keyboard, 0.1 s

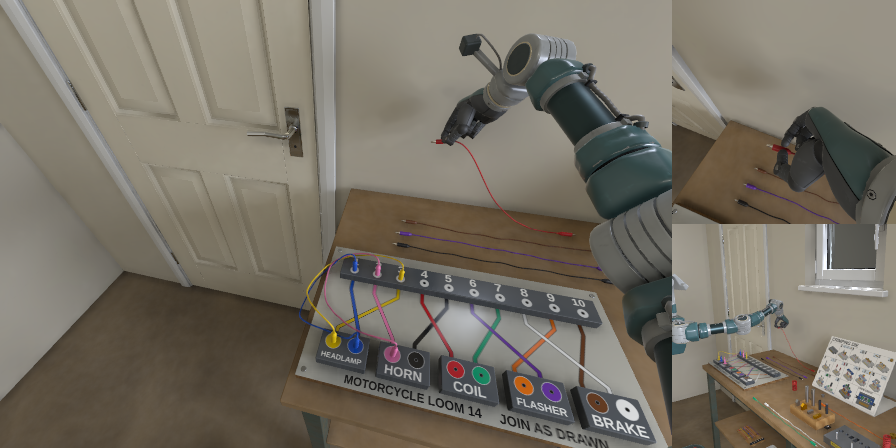R 236 317 590, -44 90 -5, 23 17 96, 1, tips 18 34 107, 19 54 108, 6 45 62, -10 43 56, -22 41 51. Base. Camera 1392, 0 69 72, 100 0 0

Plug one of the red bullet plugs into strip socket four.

> d5 r10 s5 q3 l2 x1
